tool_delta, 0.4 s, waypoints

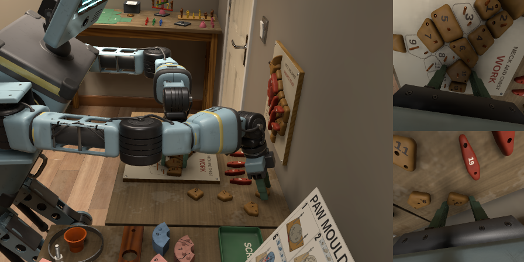R 234 674 929, 33 94 -8, 26 -1 97, 50. L -31 666 1038, 1 100 0, 99 -1 -10, 55. Camera 695, 3 47 88, 100 -6 0

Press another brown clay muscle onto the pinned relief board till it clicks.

R499500502500502499490 L500500505501500500490
